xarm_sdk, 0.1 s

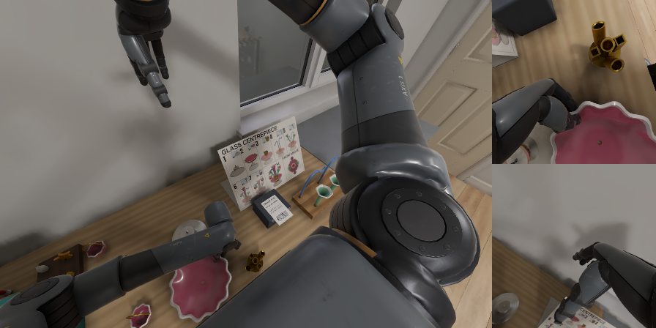R 489 -83 570, 0 0 -100, 100 0 0, 96, tips 17 -13 122, 29 106 123, 6 107 125, -18 107 121. L 306 -47 29, -26 65 -71, -27 66 70, 0, tips 17 -40 123, 24 -54 125, 6 -54 124, -13 -40 65. Base. Head -34 48. Camera 116 -44 717, 55 -37 -74, -56 -83 0
right.set_servo_cartesian([488.6, -83.3, 570.4, -180.0, 0.0, 90.1])
right.set_gripper_position(850)
right.move_thumb(16.8, -12.7, 121.9)
right.move_index(29.1, 106.0, 123.5)
right.move_middle(5.6, 107.0, 124.6)
right.move_ring(-18.0, 106.8, 121.1)
left.set_servo_cartesian([305.9, -47.4, 29.3, 135.5, -0.1, -158.0])
left.set_gripper_position(0)
left.move_thumb(16.5, -39.7, 122.9)
left.move_index(24.1, -53.7, 124.5)
left.move_middle(5.6, -54.1, 124.0)
left.move_ring(-13.2, -40.5, 64.5)
base.move(0.0, 0.0, 0.0)
head.move(-33.9, 48.0)

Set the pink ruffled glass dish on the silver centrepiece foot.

right.set_servo_cartesian([488.6, -83.6, 570.4, -180.0, 0.0, 90.1])
left.set_servo_cartesian([306.1, -47.4, 31.1, 135.4, -0.1, -158.0])
left.move_thumb(21.7, -72.8, 104.3)
left.move_index(23.1, -35.9, 115.7)
left.move_middle(5.6, -37.1, 115.0)
left.move_ring(-13.2, -40.5, 61.5)
base.move(-0.2, 0.0, 0.0)
